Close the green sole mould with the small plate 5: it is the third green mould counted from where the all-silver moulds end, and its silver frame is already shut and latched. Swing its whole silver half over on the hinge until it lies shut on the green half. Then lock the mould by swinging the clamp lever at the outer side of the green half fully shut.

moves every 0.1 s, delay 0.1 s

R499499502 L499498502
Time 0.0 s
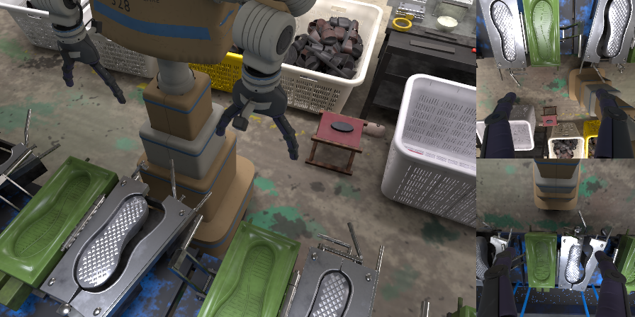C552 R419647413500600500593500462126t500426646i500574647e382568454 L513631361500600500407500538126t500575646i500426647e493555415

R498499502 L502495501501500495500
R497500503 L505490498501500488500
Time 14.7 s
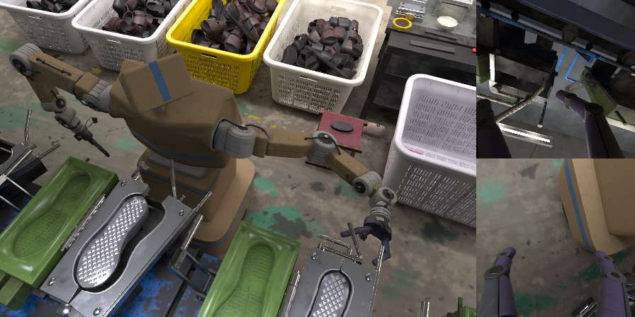C552 R341833517532595500571476433126t500426646i500574647e310711524 L596742345462482409583537458096t500509646i500396628e577749450

L475490462
L475488472
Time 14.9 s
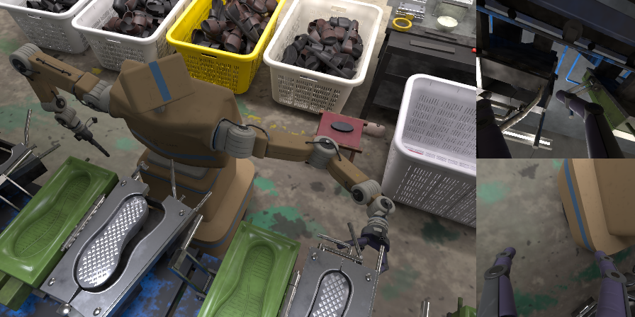C552 R341833517532595500571476433126t500426646i500574647e310711524 L591741336462482409583537458096t500509646i500396628e577749445

L477489482
L481490489
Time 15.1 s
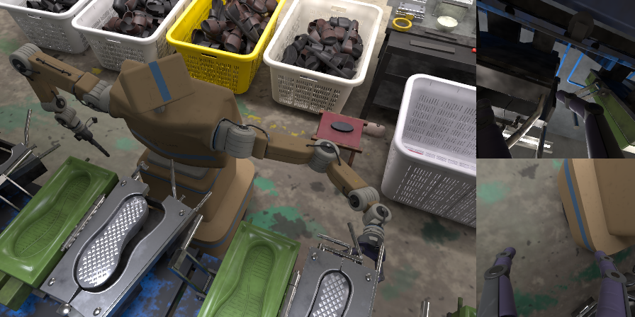C552 R341833517532595500571476433126t500426646i500574647e310711524 L586739330462482409583537458096t500509646i500396628e577749444

L483491491
L486492494
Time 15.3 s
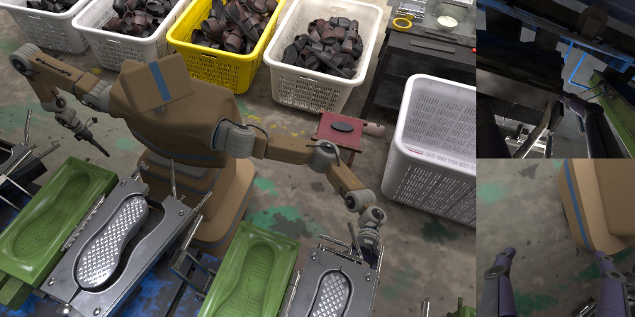C552 R341833517532595500571476433126t500426646i500574647e310711524 L582737328463482409583538459096t500509646i500396628e577749443

L489493496
L494496498t500499499
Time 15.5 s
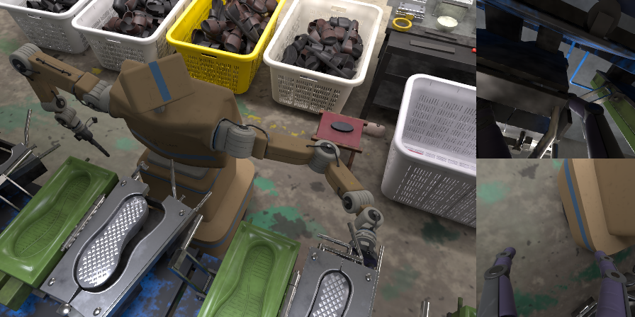C552 R341833517532595500571476433126t500426646i500574647e310711524 L579736326463482409583538459096t500509646i500396628e577748443

Lt500495497
Lt500492495
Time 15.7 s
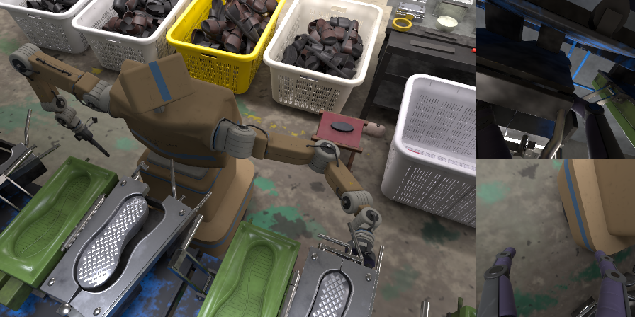C552 R341833517532595500571476433126t500426646i500574647e310711524 L578736326463483409583537459096t500509646i500396628e577748443

L500498501t500490494
L500497501500500499500t500490494
